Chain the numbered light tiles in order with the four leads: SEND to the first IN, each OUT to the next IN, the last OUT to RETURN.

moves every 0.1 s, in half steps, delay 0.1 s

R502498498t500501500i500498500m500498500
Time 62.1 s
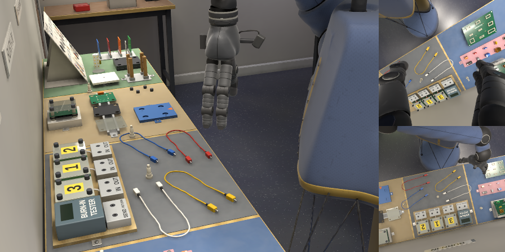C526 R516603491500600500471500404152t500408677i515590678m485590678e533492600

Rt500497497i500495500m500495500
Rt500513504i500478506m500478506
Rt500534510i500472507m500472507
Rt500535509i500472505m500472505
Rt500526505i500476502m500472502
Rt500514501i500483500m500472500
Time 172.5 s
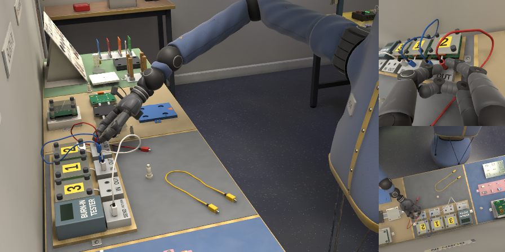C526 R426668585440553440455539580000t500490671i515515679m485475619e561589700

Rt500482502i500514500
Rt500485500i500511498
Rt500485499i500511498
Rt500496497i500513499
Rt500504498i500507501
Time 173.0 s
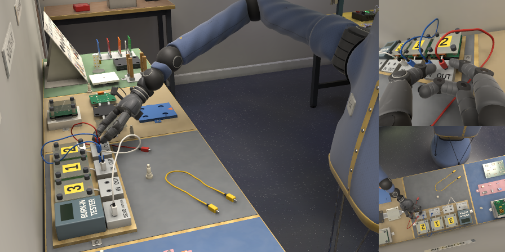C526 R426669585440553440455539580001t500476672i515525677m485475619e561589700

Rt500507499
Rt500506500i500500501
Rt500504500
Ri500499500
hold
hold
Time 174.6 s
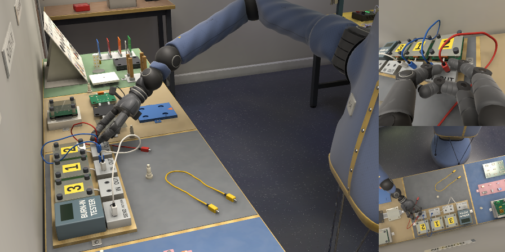C526 R425668583439553441455538581000t500491669i515520678m485475619e559588698

Rt500508495i500480494
Rt500511493i500481493
Rt500511493
Rt500511492i500482493
Rt500511492
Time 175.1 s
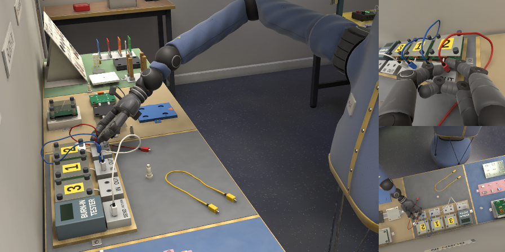C526 R425668583439553441455538581000t500493668i515517678m485475619e559588698

Rt500512492
hold
hold
Rt500516494i500479491
Rt500517493i500478490
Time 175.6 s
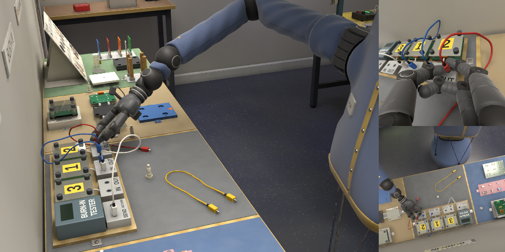C526 R425668583439553441455538581000t500495666i515518679m485475619e559588698

hold
Ri500476489
Ri500475489
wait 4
R502506498504500500500
R502512498506500500500
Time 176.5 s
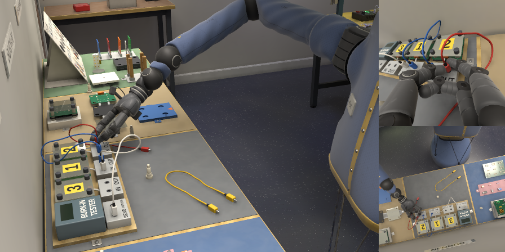C526 R425668582439553441454538581000t500497668i515520679m485475619e559588699

R502516498
R502518500
R502514500
hold
hold
R502504500
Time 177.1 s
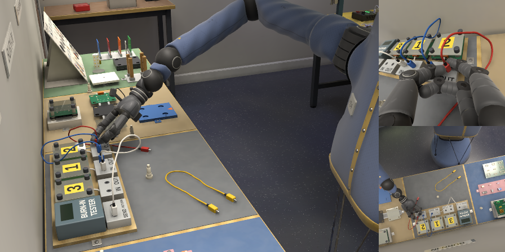C526 R425669582439554442454536581000t500498667i515520679m485475619e558588698

R502496500
R502494500
hold
hold
Rt500478505i500515500
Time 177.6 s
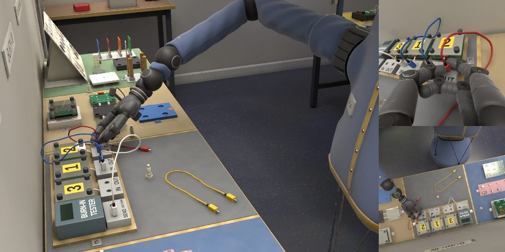C526 R425669582439554442454536581000t500498668i515520679m485475619e558588698

Rt500483502i500511497
Rt500485500i500511497
Rt500490499i500509498
Rt500498500i500503501
Rt500501501i500500502
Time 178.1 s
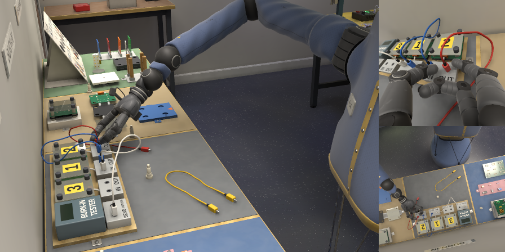C526 R425669582439554442454536581003t500479669i515533676m485475619e559588698

Rt500504501
hold
Ri500498500
Rt500501500i500499500
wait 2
R511480513
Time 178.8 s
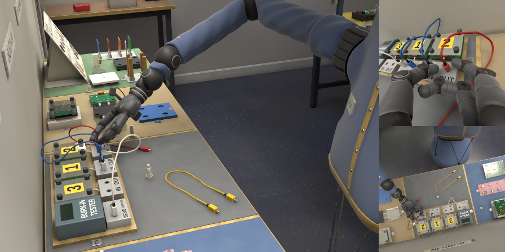C526 R425669582439554442454536581000t500482670i515531678m485475619e559588698

R521460525
R528436530502502494500e541482516
R531418524503502486500e533468510
R525414513503504476500e512458499
R522418505504506468500e493444488
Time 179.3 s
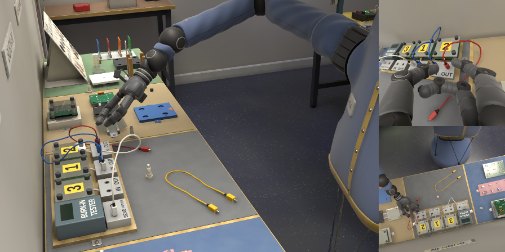C526 R432654589442559443458538582000t500482670i515531678m485475619e567584702

R518418501506508464500e477438479
R518418501508508464500e470436472
R518426501508508468500e470438470
R516436499508508472500
R512448499507506478500
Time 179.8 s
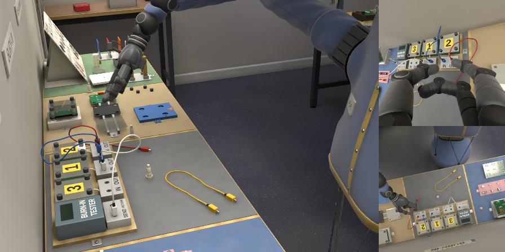C526 R436636591457575450475544586000t500482670i515531678m485475619e563568697

R508460498505504484500
R504476498503502490500
hold
R502496496
R502496496502500500500
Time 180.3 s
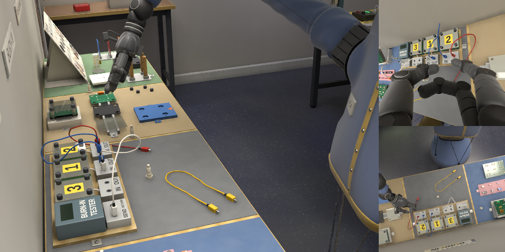C526 R438628591465581454484543589000t500482670i515531678m485475619e560561693

hold
hold
B501496502
B502488506
B503479510
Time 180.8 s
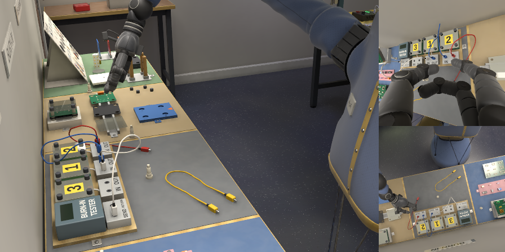C526 R437628591465582454483543589000t500482670i515531678m485475619e558560693

B504472513
B505466516
B507461519
B507458521
B507457521
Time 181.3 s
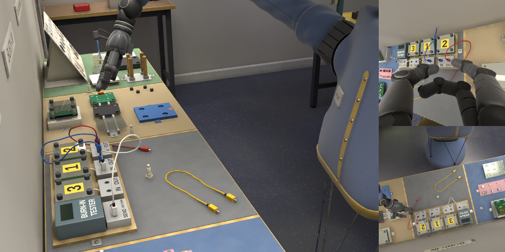C526 R431628596467582452478543588000t500482670i515531678m485475619e546561704

B507458520
B507461519
B506465517
B505470515
B504477511
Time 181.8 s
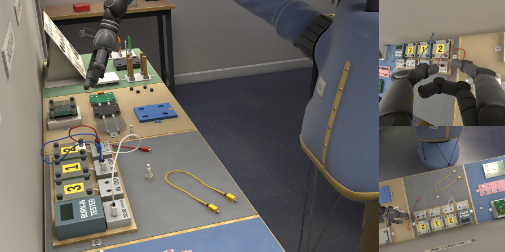C526 R419628603471582450471543586000t500482670i515531678m485475619e527560718

B503485507
B501493503
hold
hold
hold
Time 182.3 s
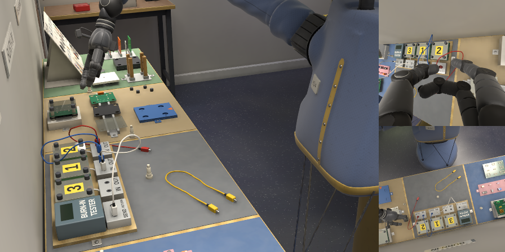C526 R417628604472582449470543585000t500482670i515531678m485475619e521560723

hold
hold
hold
hold
R521506491505506488500
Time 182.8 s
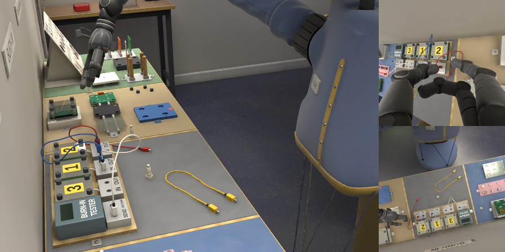C526 R417628604472582449470543585000t500482670i515531678m485475619e521560723

R537518484509512475500
R550528475516518463500
R558534471521522453500
R560536469525526449500e437450416
R560536469529528450500
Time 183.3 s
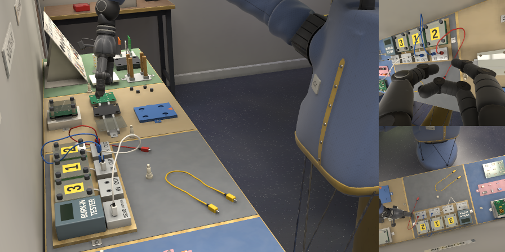C526 R429636599493593463497537593000t500482670i515531678m485475619e513554713

R560536469533528454500
R558540471537528456500
R558544471539530456500
R554550471540530458500
R550552473542526464500e429496374
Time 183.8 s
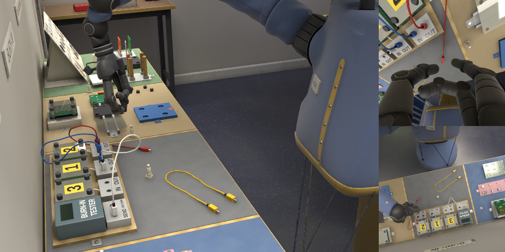C526 R445648593527596490533500594000t500482670i515531678m485475619e494544687

R546554475542524468500e438490364
R539554478542522472500e448484359
R531554482539520476500e456486357
R525548485529514484500e469494384
R521544491519508489500e481500419
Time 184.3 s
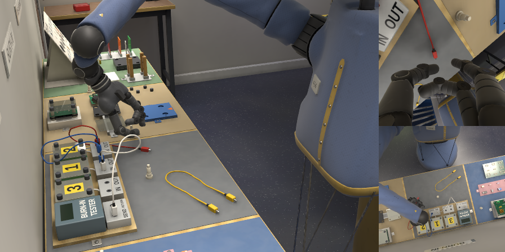C526 R456663588552584516546457577000t500482670i515531678m485475619e479541651

R514528497e489502453
R506508498
R502498498500500502500
hold
hold
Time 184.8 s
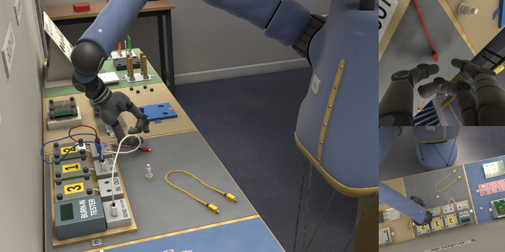C526 R458668588555581519547451574000t500482670i515531678m485475619e477540640

R502508496e495502486
R500520496500502500500e496498474
R500526496e493506478
R500526496
R500524498
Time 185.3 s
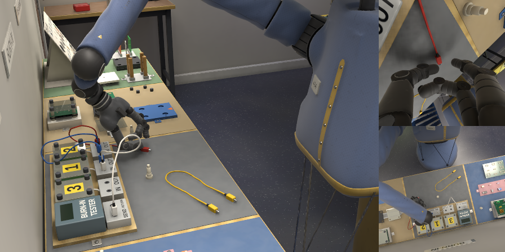C526 R457673587556581519547450573000t500482670i515531678m485475619e476540637

R500522500
R502518498
R502512498
R504508500502500500500t500500498
Rt500497497
